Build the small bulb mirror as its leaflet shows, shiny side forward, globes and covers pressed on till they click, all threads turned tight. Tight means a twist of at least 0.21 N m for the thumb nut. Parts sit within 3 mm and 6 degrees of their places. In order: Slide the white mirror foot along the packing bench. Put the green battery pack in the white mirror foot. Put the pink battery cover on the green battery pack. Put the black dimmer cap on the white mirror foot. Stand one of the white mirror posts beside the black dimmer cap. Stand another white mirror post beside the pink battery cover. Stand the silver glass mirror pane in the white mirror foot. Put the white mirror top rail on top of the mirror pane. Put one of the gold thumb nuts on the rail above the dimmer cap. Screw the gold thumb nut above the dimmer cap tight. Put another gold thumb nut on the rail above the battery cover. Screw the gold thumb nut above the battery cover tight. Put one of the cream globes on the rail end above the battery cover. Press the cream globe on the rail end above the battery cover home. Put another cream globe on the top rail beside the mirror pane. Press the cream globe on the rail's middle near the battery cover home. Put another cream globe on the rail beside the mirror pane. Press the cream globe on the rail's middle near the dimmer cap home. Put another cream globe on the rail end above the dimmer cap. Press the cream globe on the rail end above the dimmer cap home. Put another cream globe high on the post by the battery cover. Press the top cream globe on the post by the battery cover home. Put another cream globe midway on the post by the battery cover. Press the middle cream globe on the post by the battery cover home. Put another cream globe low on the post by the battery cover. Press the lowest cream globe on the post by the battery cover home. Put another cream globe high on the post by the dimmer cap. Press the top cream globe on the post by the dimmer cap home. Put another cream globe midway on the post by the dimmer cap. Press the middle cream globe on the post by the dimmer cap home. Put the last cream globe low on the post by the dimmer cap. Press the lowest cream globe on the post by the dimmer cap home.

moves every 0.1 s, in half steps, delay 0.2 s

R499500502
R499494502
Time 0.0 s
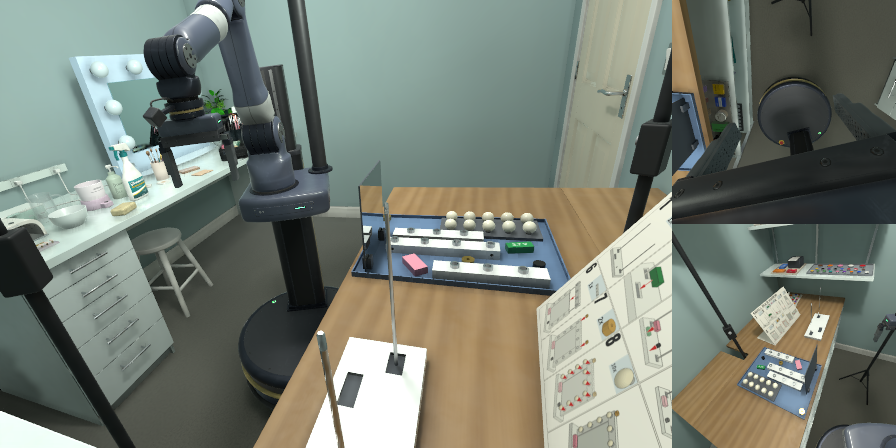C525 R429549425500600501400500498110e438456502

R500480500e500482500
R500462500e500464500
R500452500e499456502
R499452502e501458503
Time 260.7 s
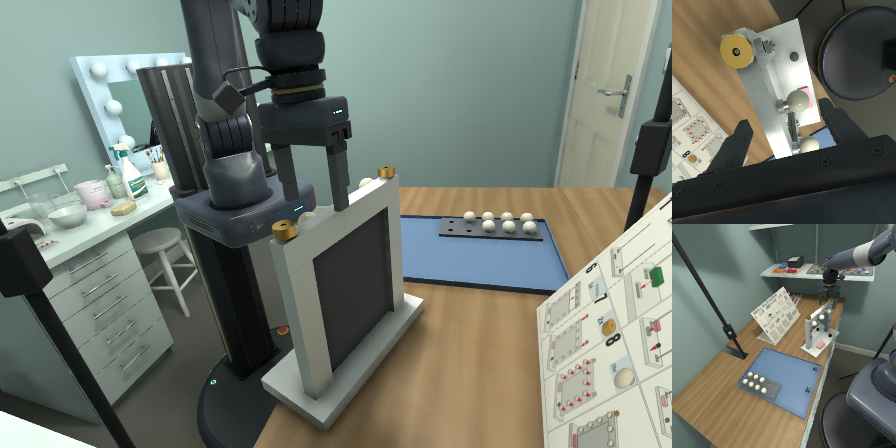C525 R490543361500600500422500563079e452447428

hold
R498500501
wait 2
R498514501
R498530501
R498538501
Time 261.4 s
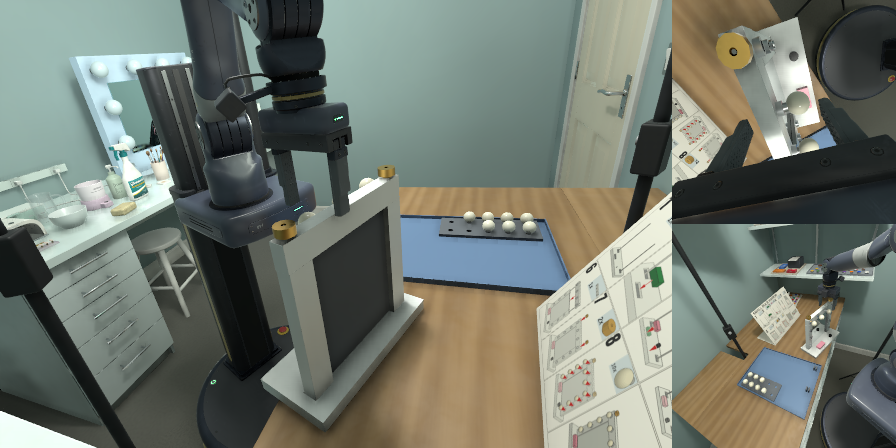C525 R490544361500600501422500563079e452448427

R498534501
R498520501497502499500
R498506501497502499472
R498498501500500500500
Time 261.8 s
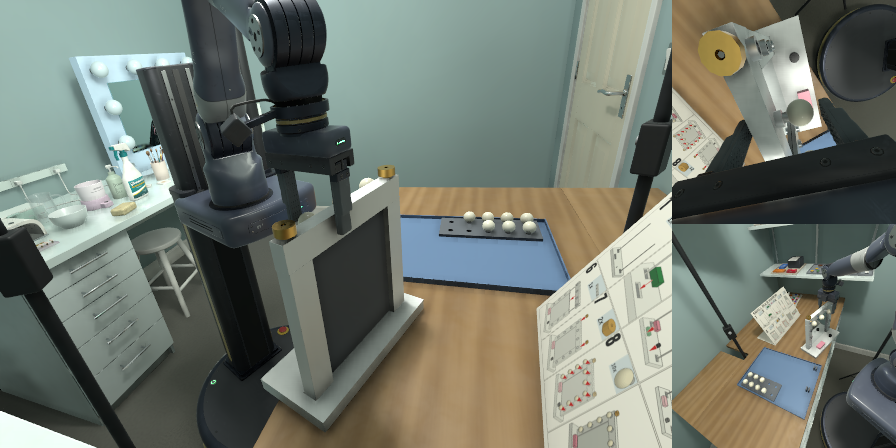C525 R490551361500600501422500563079e454449425

R500498500
hold
R496498502500500500500
hold
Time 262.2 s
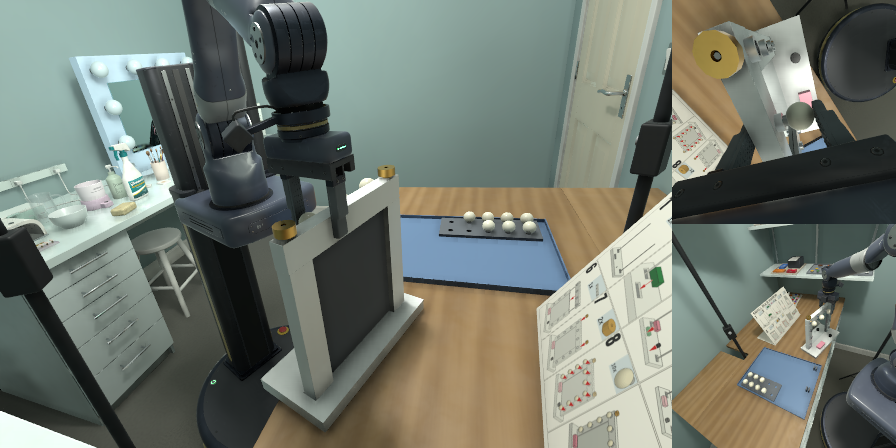C525 R490552361500600500422500563063e454449424

R496498502500500500500
R497498503501500502500
R496498502503500503500
R496498502503500503500
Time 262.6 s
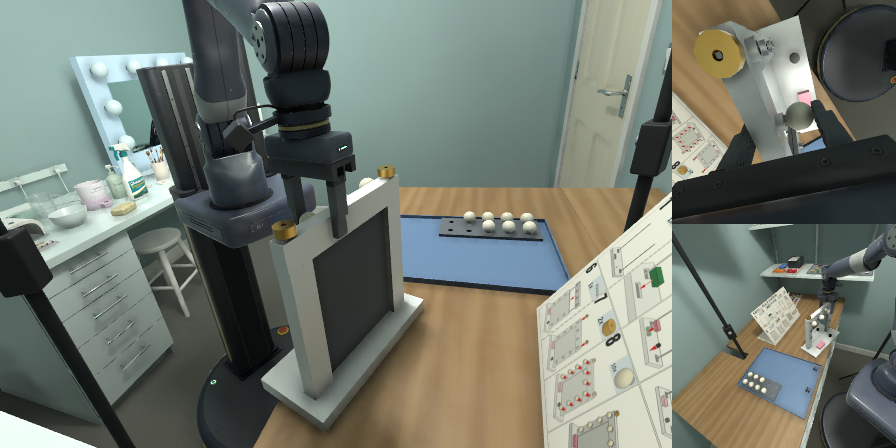C525 R490552361499600501422499563062e454450424

R496498502503500503500
hold
R496498502502500504517
R496498502501500502500
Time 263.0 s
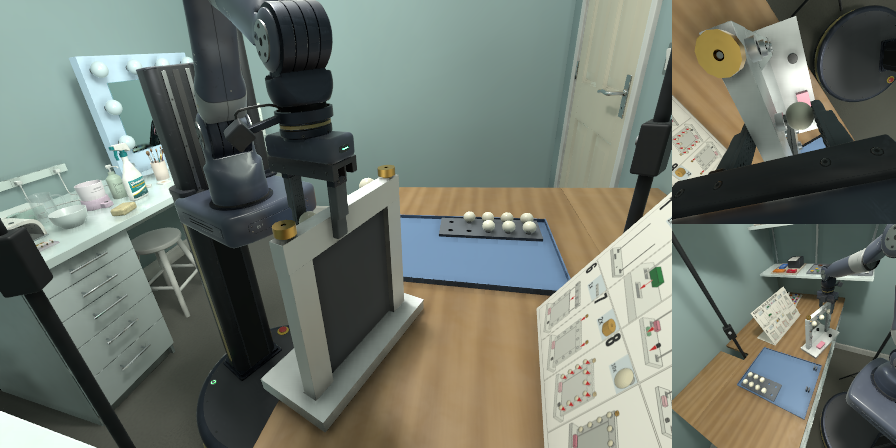C525 R490552361498600502423497563062e455450424

hold
hold
hold
hold
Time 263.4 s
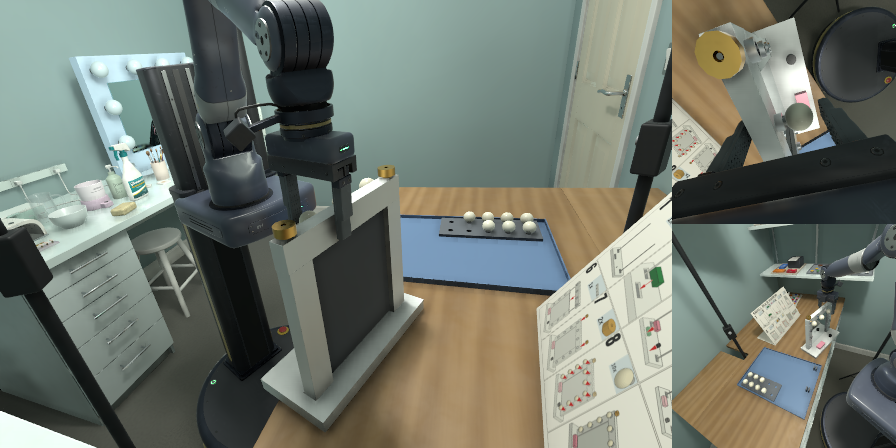C525 R489551361497600503423496563079e455450423

hold
R500460500
R503424501499498498500
R507418506498490496500
R513436510497480497500
